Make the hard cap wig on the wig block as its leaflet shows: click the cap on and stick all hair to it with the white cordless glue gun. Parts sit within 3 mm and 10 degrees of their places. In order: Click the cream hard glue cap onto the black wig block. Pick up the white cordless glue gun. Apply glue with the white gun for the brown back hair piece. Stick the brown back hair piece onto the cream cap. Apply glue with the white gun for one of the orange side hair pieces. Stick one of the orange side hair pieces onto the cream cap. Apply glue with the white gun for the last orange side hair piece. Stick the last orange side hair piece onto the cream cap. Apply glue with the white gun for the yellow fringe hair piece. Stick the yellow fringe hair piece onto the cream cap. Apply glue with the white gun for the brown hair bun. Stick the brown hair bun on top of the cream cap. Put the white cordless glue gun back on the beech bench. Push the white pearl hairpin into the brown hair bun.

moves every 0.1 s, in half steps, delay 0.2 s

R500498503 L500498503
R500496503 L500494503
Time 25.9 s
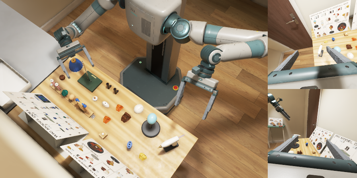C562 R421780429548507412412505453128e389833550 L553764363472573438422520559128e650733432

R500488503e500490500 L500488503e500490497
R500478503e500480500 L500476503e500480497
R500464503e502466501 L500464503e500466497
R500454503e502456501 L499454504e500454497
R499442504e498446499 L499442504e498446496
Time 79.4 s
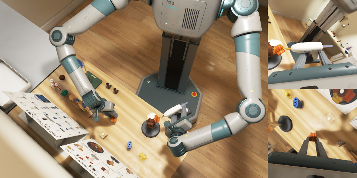C562 R460838390533594503406532508029e403743458 L549803385517545588569431522049e611743356

R563460491456450471500
R564458489455450473500
R566458490451452475500
R564458489450454476500
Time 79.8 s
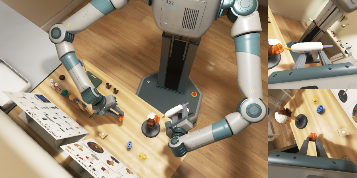C562 R470832388549587495416546471029e402743463 L549803385517545588569431522048e612743356

R564460489447456477500
R564460489446458478500
R566460490443460479500
R566462490442462480500
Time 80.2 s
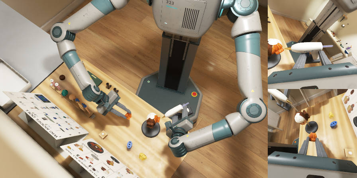C562 R481825386564576486435543437029e402746467 L550803385517545588569431522048e612743356

R567466489439464483500
R565470487439468483500
R561478487444472487500
R553486488450478489500
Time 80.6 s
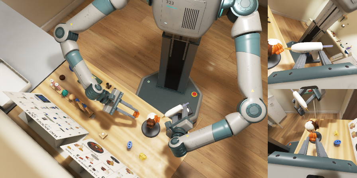C562 R492819384575562479456524413029e404752471 L550803385517545588569431522048e612743356

R547498488465486493500
R539506489478492496500
R528506494
hold
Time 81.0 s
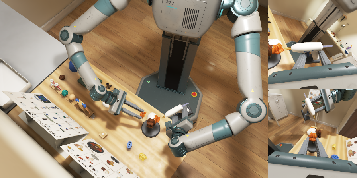C562 R501818382582551474468502405029e408759474 L550803385517545588569431522048e612743356

hold
hold
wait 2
R514504498
R521508496500498500500
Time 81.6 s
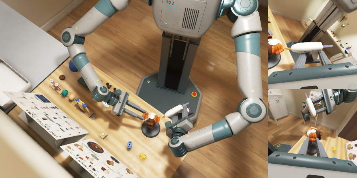C562 R503818381583550473469500405029e410762473 L550803385517545588569431522048e612743356

R524510496
R518508496
R511504499
hold
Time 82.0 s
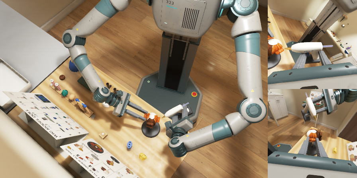C562 R505820381583549474470500405029e412763471 L550803385517545588569431522048e612743356

hold
R510502500
Re501498488
hold
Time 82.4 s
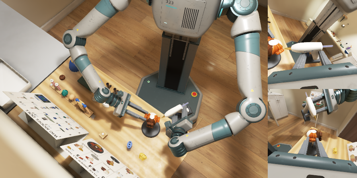C562 R506820381583549474470500405029e412764471 L549803385517545588569431522048e612743356

hold
hold
hold
R510502500502500501513
hold
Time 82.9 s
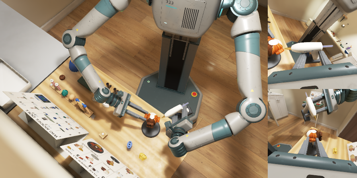C562 R506820381583549473470500405029e411763471 L549803385517545588569431522048e612743356

hold
hold
hold
R499496504
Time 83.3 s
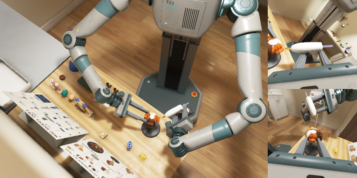C562 R507820380583550474470500405042e412763470 L550803385517545588569431522048e612743356

R498494503
hold
hold
hold
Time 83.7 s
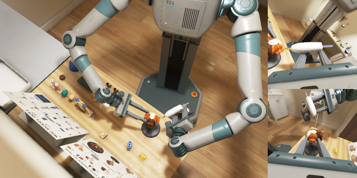C562 R506820381583550474470500405042e412763470 L550803385517545588569431522048e612743356

hold
hold
R499500502
hold
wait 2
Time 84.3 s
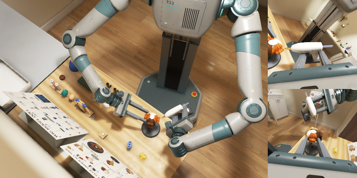C562 R506820381583550474470500405042e411763470 L550803385517545588569431522048e612743356

R488490506 L485512526497500510500
R474482510 L470524552496498522500
R463476515 L460532568494498528500
R460474512499500502497 L463530565494498528500
R454474487503506510500 L474528543
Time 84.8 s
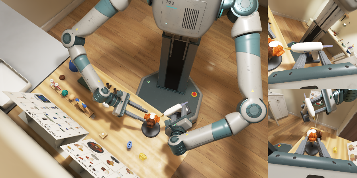C562 R505819381583550474470500405042e410762472 L548804387516546587571433522048e613744357

R451476452507514521500 L487528523
R464488409512520530500 L495528506
R484504381513524535500 L502526501
R497526366513528538500 L503518500
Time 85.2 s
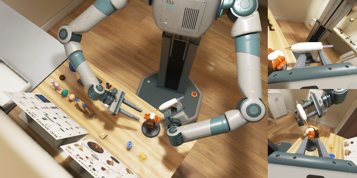C562 R496815380579554472467500406039e407757472 L542810397509551586579444525049e614749359

R502542367512530540500 L503508502499498502500
R502566380512530540500
R501586397511530539500
R501596420509528535500
